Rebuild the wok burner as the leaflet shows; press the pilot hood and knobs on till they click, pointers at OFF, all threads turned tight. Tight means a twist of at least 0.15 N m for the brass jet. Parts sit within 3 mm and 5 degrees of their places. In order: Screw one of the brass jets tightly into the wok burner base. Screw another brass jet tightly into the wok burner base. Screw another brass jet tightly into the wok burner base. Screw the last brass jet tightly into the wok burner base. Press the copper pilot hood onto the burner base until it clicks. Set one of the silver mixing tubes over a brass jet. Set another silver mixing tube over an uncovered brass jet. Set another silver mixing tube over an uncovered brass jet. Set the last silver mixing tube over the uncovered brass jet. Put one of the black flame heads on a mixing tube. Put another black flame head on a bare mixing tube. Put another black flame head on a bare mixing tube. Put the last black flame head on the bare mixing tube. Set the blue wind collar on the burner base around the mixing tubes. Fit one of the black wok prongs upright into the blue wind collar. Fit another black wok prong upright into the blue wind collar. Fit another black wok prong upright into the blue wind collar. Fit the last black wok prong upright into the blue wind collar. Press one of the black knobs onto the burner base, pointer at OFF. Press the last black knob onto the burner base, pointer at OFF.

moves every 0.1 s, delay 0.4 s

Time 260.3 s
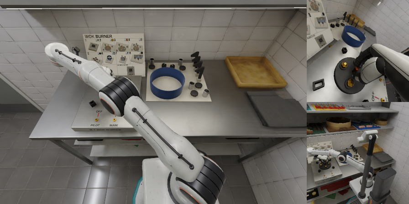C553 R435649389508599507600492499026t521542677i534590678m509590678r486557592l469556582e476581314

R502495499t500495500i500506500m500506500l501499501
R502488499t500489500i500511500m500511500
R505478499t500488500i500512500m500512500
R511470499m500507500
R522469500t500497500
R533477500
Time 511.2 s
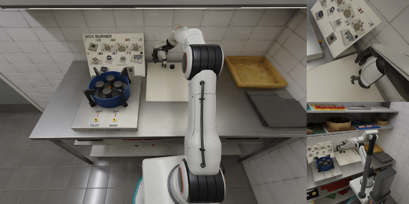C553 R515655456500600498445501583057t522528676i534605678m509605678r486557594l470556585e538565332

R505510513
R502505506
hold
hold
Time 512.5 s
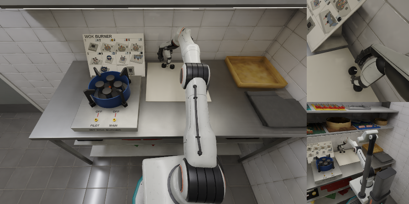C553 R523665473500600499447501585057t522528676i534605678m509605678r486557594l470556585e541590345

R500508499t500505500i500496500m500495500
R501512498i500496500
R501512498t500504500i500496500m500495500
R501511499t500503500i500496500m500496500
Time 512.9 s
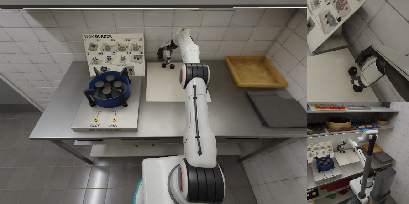C553 R523665473500600499447501585057t522528676i534605678m509605678r486557594l470556585e541590345

R500509499i500496500m500496500
R500505499t499503500i500496500m500496500
Rt499503500i500496500m500496500
Rt500503500i500496500m500496500
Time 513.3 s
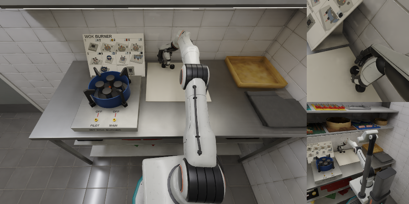C553 R523670473499600499447500585047t522533676i534601678m509600678r486557594l470556585e542591346

Rt500503500i500496500m500496500
Rt500504500i500496500m500495500
Rt500499500i500495500m500501500
Rt501512498i499495499m500495498r500500498l501500499
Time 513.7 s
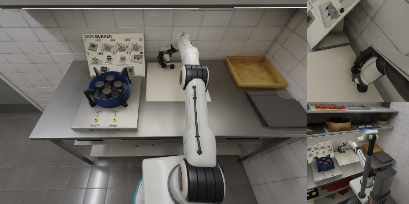C553 R523673473499600499447500585038t521536676i534595678m509595678r486557594l470556585e542592346

Rt502525493i498490497m500489495r500500496l501500496
Rt503528492i498490496m500488495r500500496
Rt502523493m500489496r500500496l501501496
R500495498t502523494i498488497m499488496r500500496l501501496
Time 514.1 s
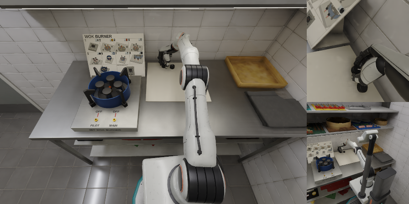C553 R523672473499600499447500585034t521536677i534591678m509592678r486557594l470556585e542592346

R500488498r500500496
R500480494r500501496l500501497
R499472487500499500500m500488496r499501496l500501497
R497472479500498500500t502525492i498487496m500487495r499501496l500501497
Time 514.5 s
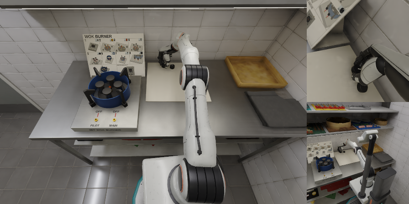C553 R523673473499600499447500585031t522540676i534591678m509591677r486557589l470556580e542592346

R496480472500498500500t502527492r499501497l500501497
R495490467500497500500t502531490i498485495m500485494r500502498
R494493463499497500500t503534489i498483494m500483493r500502498l500501498
R494494459499497500500
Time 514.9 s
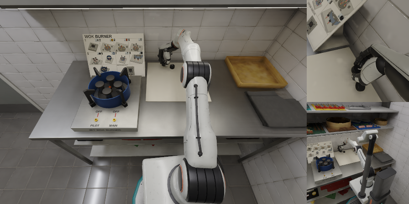C553 R523665470499600499446500584030t522539676i534591678m508591678r486557584l470558576e541585343

R493494456499497500500i497484495r499502499
R493495452499496500500r499502499
R492494450498496500500
R492494446498495500500
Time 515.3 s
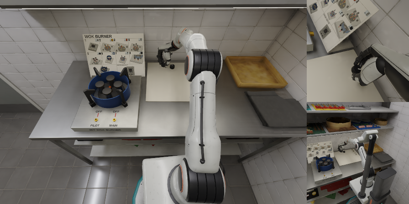C553 R521660457499600500443499582030t521540676i534590678m509591678r486559581l469559573e541567333

R491493441498495500500
R490493439498495500500
R489492436498495500500
R490493436498495500500
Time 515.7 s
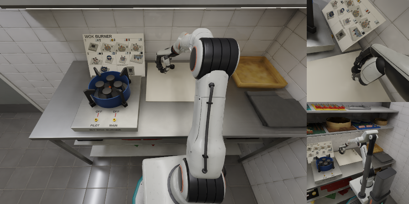C553 R518657437499600501440499580030t521539676i534590678m509591678r485561580l469559572e540552319

R490493435498495501500
R491493437498494501500
R490492437498494500500
R488492436497494500500
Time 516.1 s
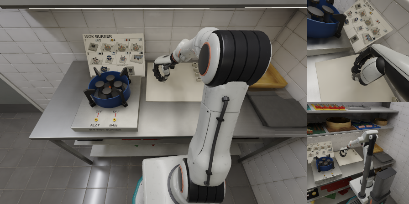C553 R514655411500600501434499576030t521539676i534590678m509591678r485561579l469559572e538539300

R484492436497494500500
R478491441498493500500
R469489446498492500500
R460487453497491500500
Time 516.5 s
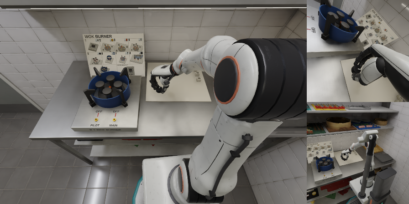C553 R509652384499600502429498570030t521539676i534590678m509591678r485561579l469559572e537532277

R452486462497490500500
R445485472498490501500
R440485480498489501500
R438484486498489502500
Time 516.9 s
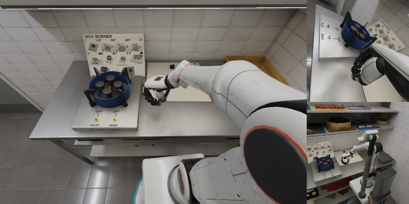C553 R500648358499600501423499563030t521539676i534590678m509591678r485561579l469559572e538532252

R437484488499490502500
R440490489499490502500
R447501490499491502500
R462515493499494503500
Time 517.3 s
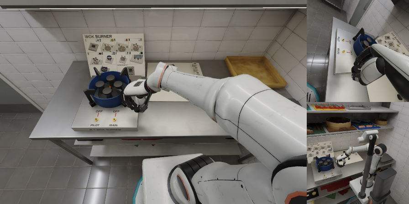C553 R477642345501600500414501551030t521539676i534590678m509591678r485561579l469559572e544533247

R482529497
R496532500
R500525500500500502500
R500513500
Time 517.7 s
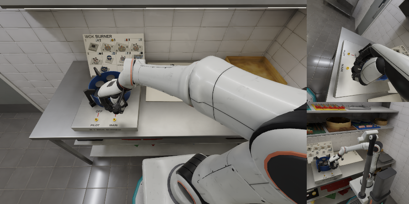C553 R453640340502600499408502538030t521539676i534590678m509591678r485561579l469559572e541531258

hold
hold
hold
hold
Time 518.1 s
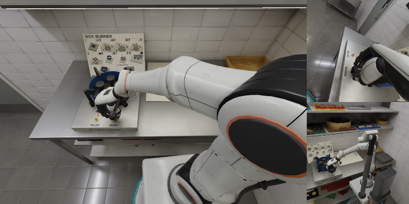C553 R448652339500600498407501536030t521539676i534590678m509591678r485561579l469559572e535531266

hold
hold
R502499501
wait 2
Rt505534489
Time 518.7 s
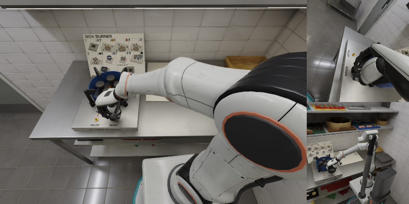C553 R448653339500600498407500536030t521539676i534590678m509591678r485561579l469559572e534531266

hold
R501500500
R501502500
R501505500
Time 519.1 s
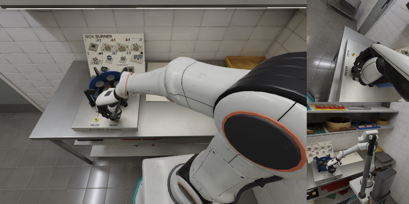C553 R448653339500600498407500536030t521539676i534590678m509591678r485561579l469559572e534531266

R501507500499499500500
R501508500
R501507501499499501500
R502506500
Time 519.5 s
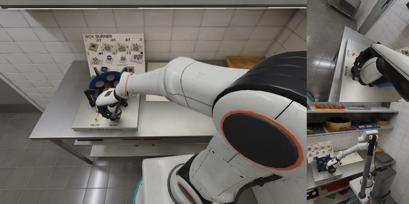C553 R448654339500600498407500536030t523539676i534590678m509591678r485561579l469559572e534531267

R501503500499500501500
hold
R501499500500500500500t502534489m499484494
hold
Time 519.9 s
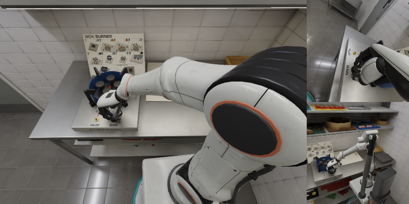C553 R448657339499600497406500535030t523539676i534590678m509590678r485561579l469559572e532531269

hold
R501500499500498500500
R501501499500497500500
R501503500
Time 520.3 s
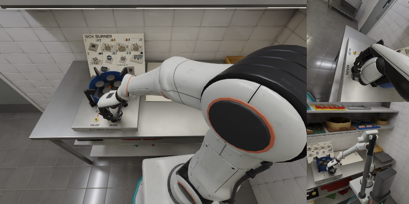C553 R448658339499600496406500535030t522540676i534590678m509590678r485561579l469559572e532531270

R501506500
R502508500
R502511500
R502513499
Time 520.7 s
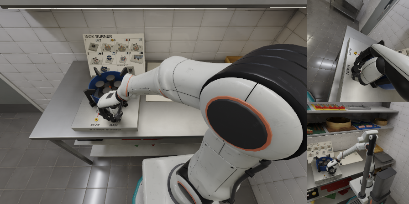C553 R448658339499600496405500532030t522540676i534590678m509590678r485561579l469559572e531532271

R501514500
hold
R502513499
R502512499
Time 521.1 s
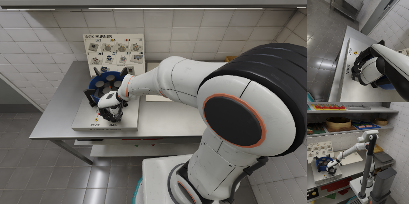C553 R447659340498600496405500532029t522539676i534590677m509589677r485561579l469559572e530532272

hold
R502511499
R502508499
R502504499
R502500499
R502497500
hold
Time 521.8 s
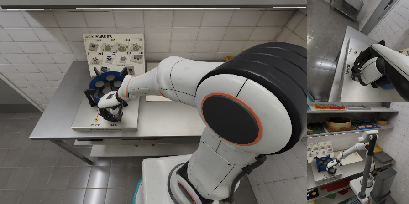C553 R447660340498600496405500532029t522539676i534589677m509589676r485561579l469559572e530532272

hold
Rt502526492i498488496m500488495
Rt501509498i499496499m500496499
Rt500499500i500501500m500501500
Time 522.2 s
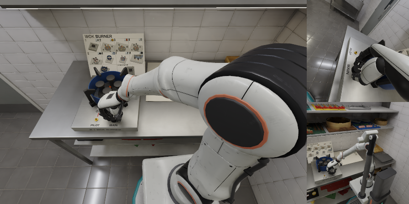C553 R448659339499600496405500532029t522539677i534590678m508590677r485561579l469559572e531532271

Rt500499500i500501500m500501500
R501498499t500499500i500502500m500502500
Rt500498500i500502500m500502500
Rt500495500i500505500m500505500r500499502l500499502
Rt500493500i499507500m500508500
Rt500496500r500497508l501497507
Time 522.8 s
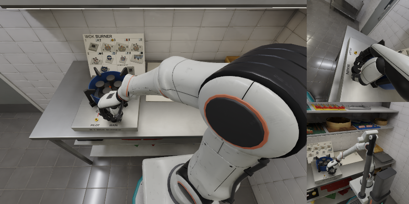C553 R448659339499600496405500532034t522537677i534592678m509592678r485561579l469559572e531532271

Rt500499500r500498506l501499504
Ri500501500l501498507
R501498500t500501500r500500503l501499506
R501497500
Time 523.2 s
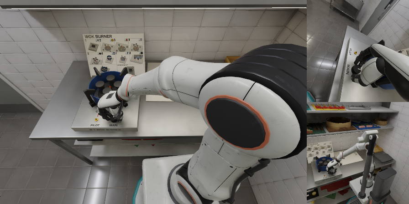C553 R448659339499600496405500532044t522532677i534598678m509597678r486560581l468559574e531532271

Rr500500503
Rr500500503l501500501
Rr500500503
hold
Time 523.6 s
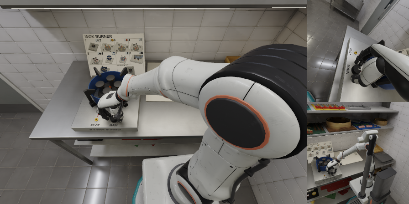C553 R448658339499600496405500532048t522531677i534601678m509601678r486558588l469556582e531532271

R501498500t500498500i500503500m500503500r500499502
R501492500t500496500i500504500m500504500
R502483500i500504500
R502470501i500502500
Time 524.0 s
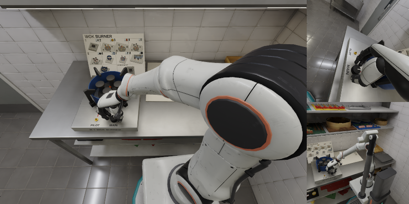C553 R448658339499600496405500532048t522532677i534601678m509601678r486558592l470556584e531532271

R504458503500501500500
R508449510
R513446517500502500500
R520451529499504500500
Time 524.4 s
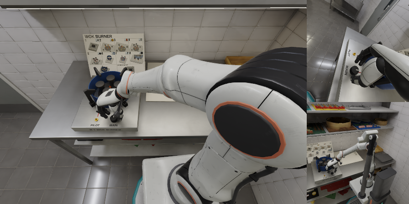C553 R448653339499600496405500532055t522528677i534605678m509605678r486557594l470556584e533531269

R528460538499506499500
R534476547499507499500
R537489551500507499500
R538502552500507499500
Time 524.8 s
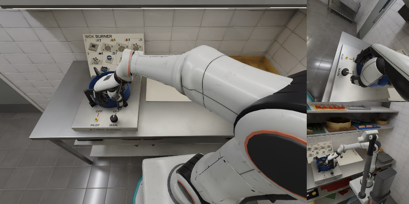C553 R452632345498600497406499535056t522528677i534605678m509605678r486557594l470556584e539531261

R538508552501507499500
R538513552501507499500
R538514552501508499500
R538514552501508499500
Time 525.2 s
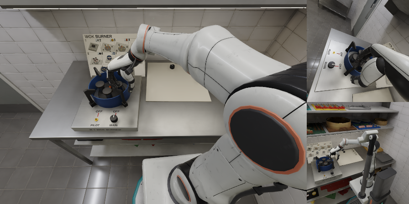C553 R466623365498600496410499544056t522528677i534605678m509605678r486557594l470556584e537531264

R538513551502507499500
R537514550502507499500
R537514551502508499500
R538514552502508499500
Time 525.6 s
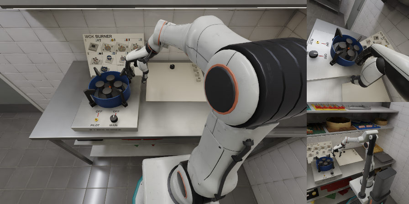C553 R482628388498600496416500554056t522528677i534605678m509605678r486557594l470556584e534533278

R537513551502507499500
R537513550502507499500
R538513550502508499500
R538514551502508500500
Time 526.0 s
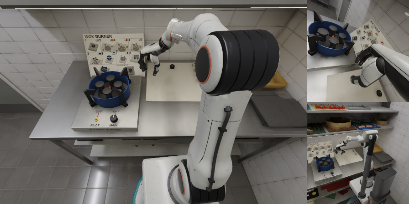C553 R497634410498600497422500562056t522528677i534605678m509605678r486557594l470556584e535537295

R537514551502508500500
R536513549502507499500
R534512547502507499500
R530512542502506499500
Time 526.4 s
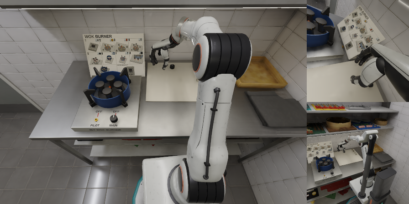C553 R513640432498600497429501570056t522528677i534605678m509605678r486557594l470556584e538547312

R527512537503506499500
R524516534503505500500
R522522531502504500500
R517531523502503499500
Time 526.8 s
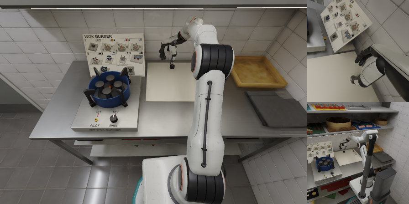C553 R528645453499600497436502577056t522528677i534605678m509605678r486557594l470556584e544562329

R511535515502503499500
R506530507
R502521503
R500509500
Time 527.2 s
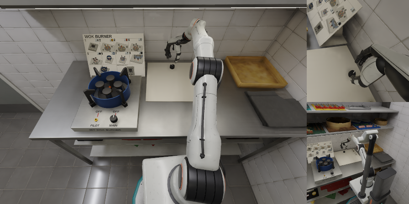C553 R538654467499600498442501581056t522528677i534605678m509605678r486557594l470556584e548581341

hold
R500499499
hold
Rt500504500i500497500m500497500
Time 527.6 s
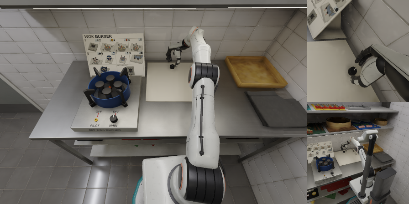C553 R540665470499600499443501582056t522528677i534605678m509605678r486557594l470556584e549589344

R500503499t500506500i500495500m500495500
R500507499t500506500i500495500
R499511499t500505500i500495500m500495500
R499512499t500504500i500495500m500495500
R499512498t499504500i500495500m500495500
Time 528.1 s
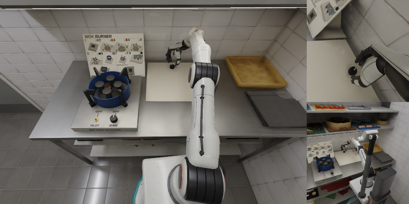C553 R540665470499600499443500582054t522529677i534604678m509604678r486557594l470556584e549589344

R500510498500499500500t499505500i500495500m500495500
Rt500505500i500495500m500495500
Rt500501500i500499500m501500500
R500500499t501513497i499495499m500495498r500501498l500500499
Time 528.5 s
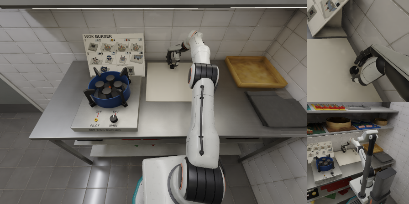C553 R540670470499600499443500582040t522536677i534597678m509597678r486557594l470556584e549590345

Rt502526492i498489496m500489495r500500496l500500496
Rt504535488i498483495m499484494r500500496l501501496
R500499499m499484494r500500496l501501496
Ri498483495m499483494r500500496l501501496
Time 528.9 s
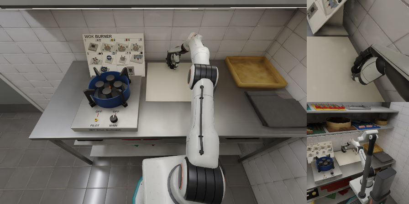C553 R540672470500600499443500582034t521538677i534593678m509594678r486557594l470556584e549591345

Rr500501496
Rr500501496l500501497
Rr500501496l500501497
hold
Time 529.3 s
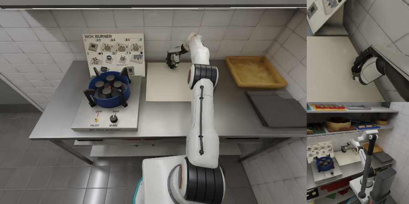C553 R540673470500600499443500582030t521542676i534593678m509593677r486557589l470556580e550591345

R499498498r500501497l500501497
hold
Rr499502498l500501498
hold
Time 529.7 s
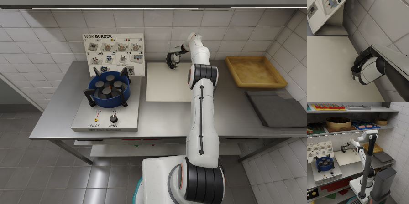C553 R540672470500600499443500582030t521542676i534593678m508593678r486558584l470558576e550591345

hold
R500492498i497482495r500502499
R499484497
R496478491
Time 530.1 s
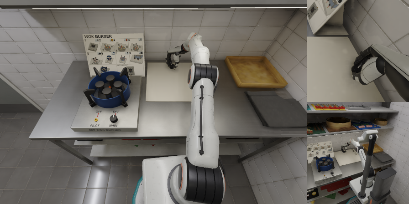C553 R540672470500600499443500582030t522542676i534593678m508593678r486559581l469559572e549591345

R491478483500501500500
R487480476
R484484471500501500500
R481486466499501500500
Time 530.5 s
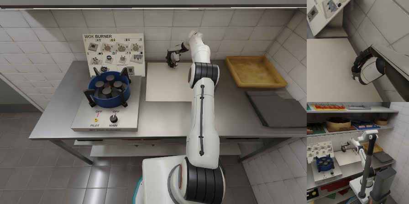C553 R539668469499600499443500582030t521542676i534592678m508593678r486561580l469559572e549589344

R479484463499501500500
R478482460499502500500
R476481456499502500500
R473480451499502500500
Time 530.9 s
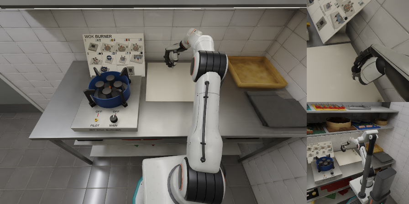C553 R533661458499600500444499583030t521542676i534592678m508593678r486561580l469559572e546572336

R471478449
R470477446498501500500
R470477446498502500500
R470477446498502500500
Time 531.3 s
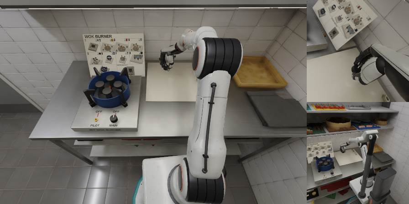C553 R524653441499600501447499585030t521542676i534592678m508593678r486561580l469559572e542554321

R470477446498502500500
R470477447
R470477447498501500500
R469477446498502500500
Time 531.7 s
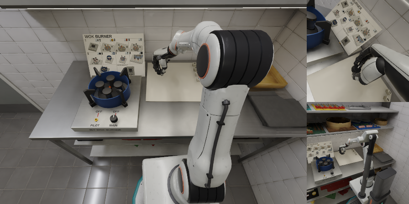C553 R511644417499600501450499587030t521542676i534592678m508593678r486561580l469559572e537539300

R469477446498502500500
R469476446498502500500
R468477447
R465480451498502500500
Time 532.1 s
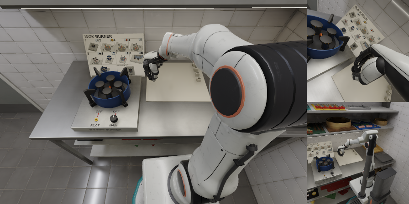C553 R497635394499600501453499588030t521542676i534592678m508593678r486561580l469559572e535532276

R461484454498502500500
R456488459498502500500
R451492463498503500500
R446496469499503500500
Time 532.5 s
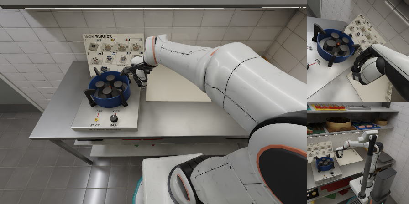C553 R484626371500600501456499590030t521542676i534592678m508593678r486561580l469559572e540531254

R443500473499502500500
R442504475498502501500
R444509477498503501500
R450518481499504501500
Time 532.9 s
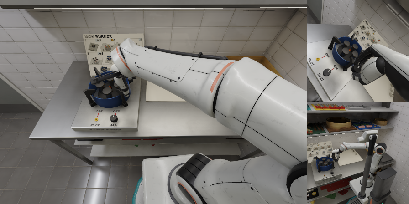C553 R464621354500600500460500592030t521542676i534592678m508593678r486561580l469559572e548533249

R456528485500504501500
R464538489500504501500
R472543493499504502500
R482544496499503502500
